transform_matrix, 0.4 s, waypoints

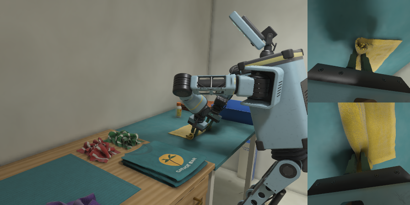R 428 -79 825, 34 18 -92, 94 0 34, 14. L 430 94 826, 33 -19 -92, 94 2 34, 14. Base. Camera -260 1378 1381, 60 -76 -24, -78 -63 2
right matrix: -0.062 0.939 0.338 0.428 0.983 -0.001 0.184 -0.079 0.173 0.343 -0.923 0.825; gripper: 0.014
left matrix: 0.046 0.941 0.334 0.430 0.981 0.021 -0.194 0.094 -0.190 0.337 -0.922 0.826; gripper: 0.014
base: 0.000 0.000 0.000

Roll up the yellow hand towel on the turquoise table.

right matrix: -0.054 0.953 0.297 0.431 0.983 -0.001 0.182 -0.078 0.174 0.302 -0.937 0.826; gripper: 0.007
left matrix: 0.038 0.955 0.295 0.433 0.981 0.021 -0.194 0.093 -0.191 0.296 -0.936 0.826; gripper: 0.006
